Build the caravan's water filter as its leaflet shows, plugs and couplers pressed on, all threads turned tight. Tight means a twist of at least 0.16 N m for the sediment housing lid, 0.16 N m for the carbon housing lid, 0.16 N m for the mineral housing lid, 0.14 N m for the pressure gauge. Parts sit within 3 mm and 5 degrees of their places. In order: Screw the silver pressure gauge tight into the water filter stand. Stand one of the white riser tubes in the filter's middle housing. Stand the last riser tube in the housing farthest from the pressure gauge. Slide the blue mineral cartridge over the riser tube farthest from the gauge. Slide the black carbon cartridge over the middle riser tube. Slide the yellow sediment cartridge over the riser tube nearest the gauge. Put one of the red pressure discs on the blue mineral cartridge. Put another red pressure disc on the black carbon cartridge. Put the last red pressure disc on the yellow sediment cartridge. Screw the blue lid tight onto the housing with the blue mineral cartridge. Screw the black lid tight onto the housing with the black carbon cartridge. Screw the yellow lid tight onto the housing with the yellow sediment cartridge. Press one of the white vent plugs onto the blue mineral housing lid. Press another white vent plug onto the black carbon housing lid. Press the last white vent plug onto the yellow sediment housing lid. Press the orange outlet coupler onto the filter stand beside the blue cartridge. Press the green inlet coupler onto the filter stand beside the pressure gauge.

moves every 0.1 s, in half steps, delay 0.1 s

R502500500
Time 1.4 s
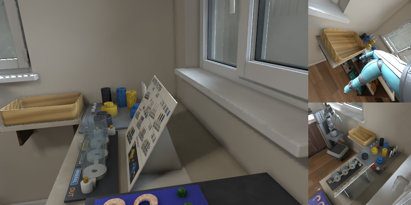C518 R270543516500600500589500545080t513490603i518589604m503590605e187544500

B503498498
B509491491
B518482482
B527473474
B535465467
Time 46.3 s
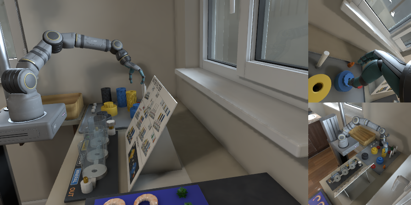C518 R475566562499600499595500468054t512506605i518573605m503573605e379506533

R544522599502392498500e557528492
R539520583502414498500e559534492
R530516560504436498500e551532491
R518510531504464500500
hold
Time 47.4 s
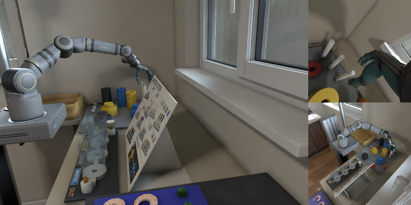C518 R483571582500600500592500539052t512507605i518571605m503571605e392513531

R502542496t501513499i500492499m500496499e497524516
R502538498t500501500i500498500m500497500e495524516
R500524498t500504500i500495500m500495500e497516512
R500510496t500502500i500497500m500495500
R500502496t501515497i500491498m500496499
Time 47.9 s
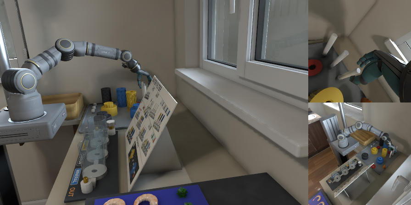C518 R483579582500600500592500539037t513514605i518564605m503564605e391517534

Rt503532489i499479494m500490497
Rt500503500i500498500m500498500
Rt500497503i500496502m500495501
Rt500495505i501497502m500492502
Ri500496501
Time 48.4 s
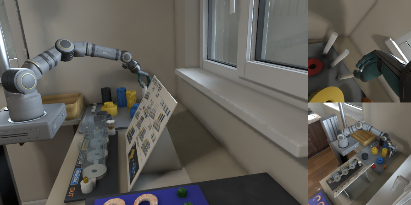C518 R483579581500600500592500539015t514527604i517553605m503557605e391517534

hold
Rt500502500m500497500
Rt499503499m500495498
Rt499504499m500494498
Rt499505498m500494497
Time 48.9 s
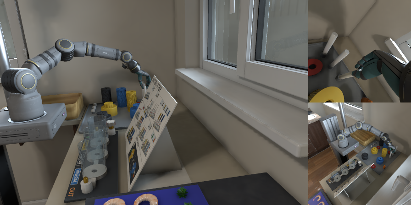C518 R483579581500600500592500539009t514528605i517550605m503550606e391517534

Rt498506498m501494497
Rm501494496
Rt497507498
hold
hold
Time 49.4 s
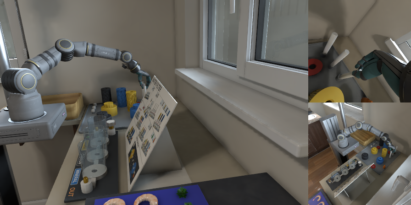C518 R483579581500600500592500539008t514529605i517550605m504549605e391517534

R500472498e494498502
R498444496e490488499
R491418477500498500500e479462491
R483410453500496500500
R473416426500494500500
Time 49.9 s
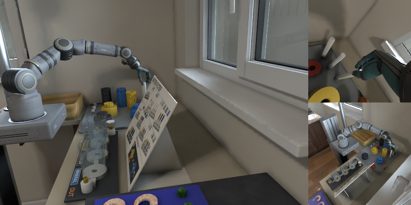C518 R482569580500600500592500540008t514529605i517550605m504549605e388511532

R466428408500494500500
R461442397500494500500
R459450393500494500500
R459454391498492502500
R459458389498492502500
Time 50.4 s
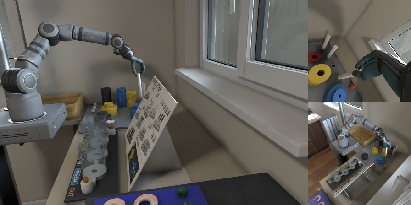C518 R474555559501600501590499544008t514529605i517550605m504549605e377492521

R457462385498492502500
R457464385500492500500
R457466385500492500500
R457468385e468454374
R457474385498494504500e481466332
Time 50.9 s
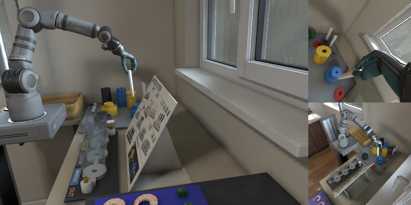C518 R465547535501600501587499549008t514529605i517550605m504549605e369480499

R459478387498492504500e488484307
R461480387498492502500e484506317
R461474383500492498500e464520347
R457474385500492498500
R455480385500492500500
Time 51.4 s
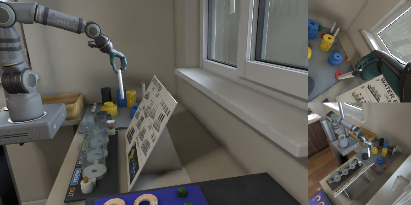C518 R456542510500600501584499554008t514529605i517550605m504549605e363480462

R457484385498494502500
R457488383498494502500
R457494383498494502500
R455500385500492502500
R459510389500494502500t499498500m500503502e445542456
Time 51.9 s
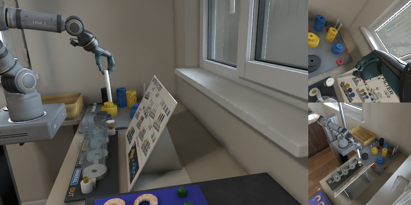C518 R446539485501600500581499559001t512534603i517550605m504545602e349490445

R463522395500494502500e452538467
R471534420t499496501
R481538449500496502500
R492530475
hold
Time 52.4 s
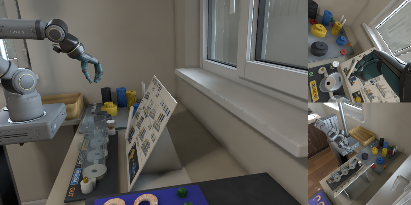C518 R438545467500600501579500562006t511530604i517550605m504549605e342496439

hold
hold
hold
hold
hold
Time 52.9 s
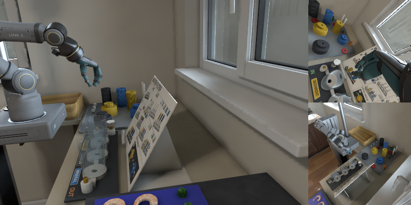C518 R438546466500600500578500562007t511530604i517550605m504549605e342496439

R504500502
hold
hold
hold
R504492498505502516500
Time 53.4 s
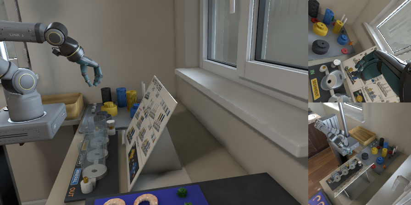C518 R439546466500600500579500562007t511530604i517550605m504549605e342496439

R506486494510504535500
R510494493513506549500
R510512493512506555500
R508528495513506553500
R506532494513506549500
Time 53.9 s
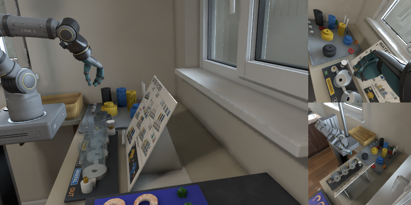C518 R439547465467594510577521560007t511530604i517550605m504549605e358493440

R504522496508504533500
hold
R502502498
hold
hold
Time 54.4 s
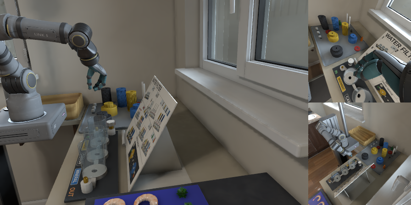C518 R439549465454588513575530559007t511530604i517550605m504549605e364493439

R502490500501504514500
R500486502504508528500
R500498502506512536500
R498516502504510532500
R498520500503506522500
hold
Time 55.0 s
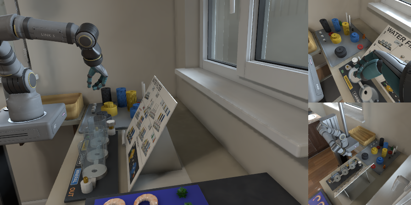C518 R438549465439577519571543556007t511530604i517550605m504549605e372495439

hold
hold
R502522500499500492500
R504546500497500484500
R502566500497500478500
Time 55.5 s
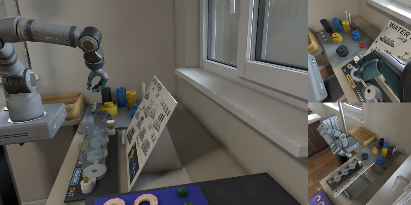C518 R438552465439577519571543556007t511530604i517550605m504549605e371495439

R502572500497500478500
R500576500
R500576500
R502568500e509522481
R502554500e509522483
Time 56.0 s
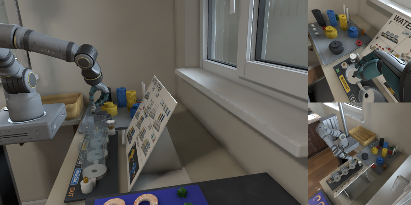C518 R438568465447583518575536555007t511530604i517550605m504549605e370498435

R502532500
hold
R500504500
hold
hold
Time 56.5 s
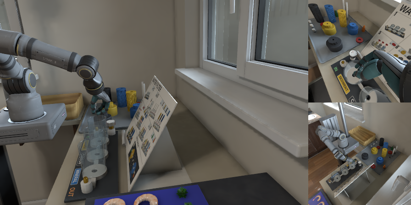C518 R438574465448583518576536555007t511530604i517550605m504549605e371500434

R500510500500500498500
R500520500502500496500
R500526500
R502524500
R502522500
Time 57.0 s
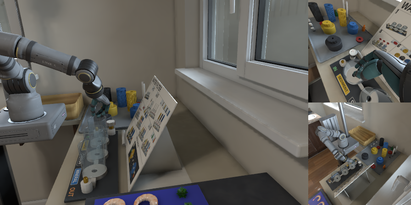C518 R438578465449584519576534555007t511530604i517550605m504549605e371502433

R502522500
hold
R502508500
Rm499501501
Rm499502501
Rm498504502
R500502498500502500500t502497500i500502500m500505500
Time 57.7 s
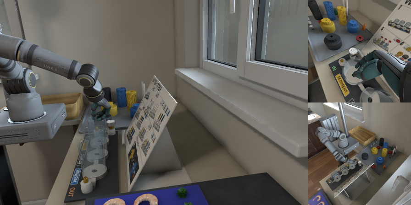C518 R438581465449584519576533556006t511530604i517550605m504548605e372503432

Rt502491500i500508500m500512500
R502502498t502487501i500511500m500518500
Rt501490500m500520500
Rm499520501
Rt500498500m499520502
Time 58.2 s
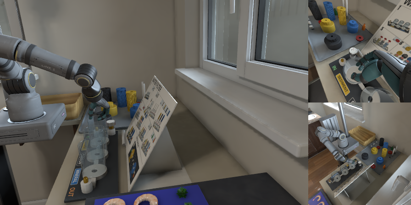C518 R438580465450584519577533555026t513518604i517560605m504554602e371502432

Rm499521503
Rm498521503
R510500503m498522503
R510474505m498523503
R512440507498500500500m497523502
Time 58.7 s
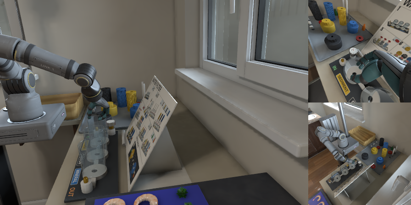C518 R438579465450585519577532555032t513517605i517561605m504561605e371502432

R513402521498498496500m497519501
R513378541497498490500m499499500e474456536
R519380573497496486500m501487500
R529400602497498486500m501485500
R538428625497496486500
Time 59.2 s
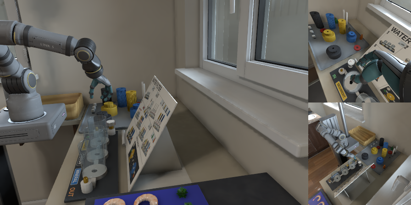C518 R442557475457589516578528556034t513517605i517561605m503567606e367493440

R543452637497498484500
R545474643497496482500m501498500
R545488647499498480500
R545502647499496480500
R547510647497498480500
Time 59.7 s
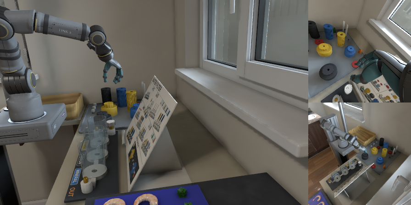C518 R451550503467593513580520557032t513517605i517561605m504562606e374488450

R547518647497498480500
R547520645497498480500
R545526645497498480500
R545530643497496478500
R545534643497496478500
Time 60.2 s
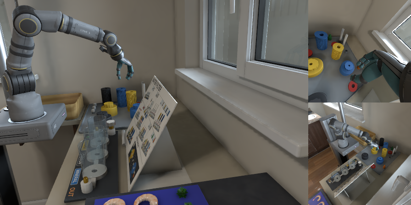C518 R462555539482598510581509558032t513517605i517561605m504562606e391487469

R545536643497498478500e568532591
R545538643497498480500
R545540641497498480500
R545542641497498480500
R545544639497498482500
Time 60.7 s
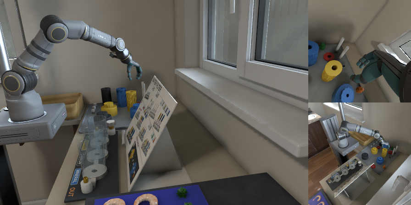C518 R472563570496600508580499560032t513517605i517561605m504562606e405496491

R542542631497498484500
R539540617497498484500
R532530592
R524524566499500490500
R516514535
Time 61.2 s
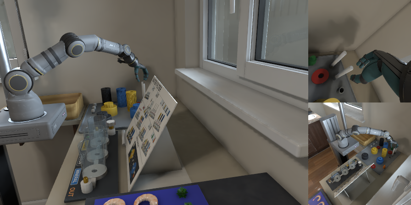C518 R480570595505600506578492562032t513517605i517561605m504562606e410514512

hold
hold
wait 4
R500498496
R498498496
hold
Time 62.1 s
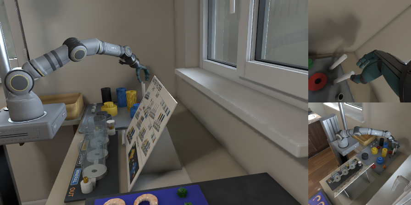C518 R481571596507600506578491561032t513517605i517561605m504562606e410516514

R500498496
hold
hold
hold
R502516498
R502532498
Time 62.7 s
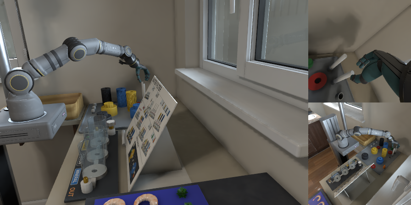C518 R481572596507600506578491561032t513517605i517561605m504562606e410516514

R502542498
R500538498
R500524498
hold
hold
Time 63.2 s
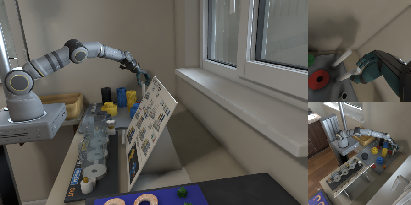C518 R481579596507600506578491561032t513517605i517561605m504562606e411518515

hold
Rt501507500i500494500m500495500
Rt501512500i500489500m500487500
Rt501511500
hold
hold
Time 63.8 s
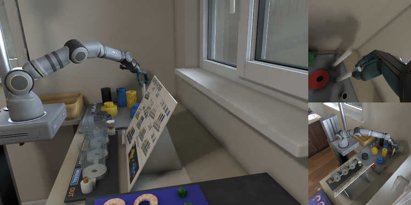C518 R481579596507600506578491561011t514527605i517552606m504550606e411518515

Rt500505499i501496499m499498498
R500500498t500507498i501495499m499497498
Rt500509498i501494499m499496498
Rt500510497i500493498m500496498
Rt500511497i499493498
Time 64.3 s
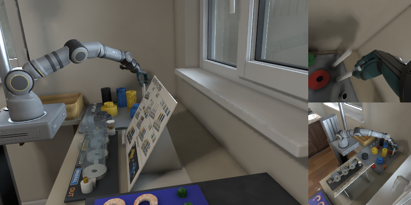C518 R481579596507600506578491561008t513529605i519550606m502549605e411518515

Rt500511496i497493497m502497499
hold
hold
R500472498t499502500i501499500m500500501
R502444494i502499500m499499501
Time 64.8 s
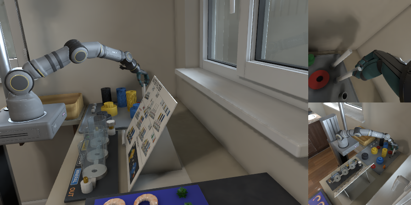C518 R481578596507600506578491561009t513528605i517551606m504550605e411518515

R510418477t499504499i503498499
R515412455500502500500t499506499i502496499m499497499
R515420425500504500500t500508498i500496499m499497498e498442440
R506434406500504500500t500509497i498496498m500496496e491430423
R497446392500504500500e482426413
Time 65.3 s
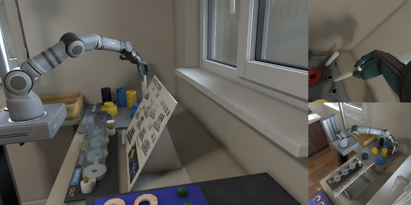C518 R483563588507600506579491560008t512529605i520550605m502550606e410511509

R491454385500504500500e471428414
R487460383500506502500t499501500i498500501m502499501e463434417
R486464383i497500502m504498502e457438421
R484466383498506502500t499502499i497499501m504496501e453446427
R484468383498506500500t500504499i498497500m502494500
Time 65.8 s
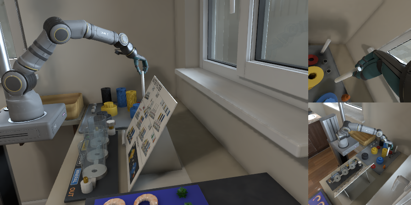C518 R480553560507600506582491557011t512527605i516552607m506550607e402492487

R482470383500506500500t501507498i500495498m500493498
R482472383500506500500t501509497i502498498m498493496
R480474382500506502500
R480476382
R478478382500504502500t499505499m498501498
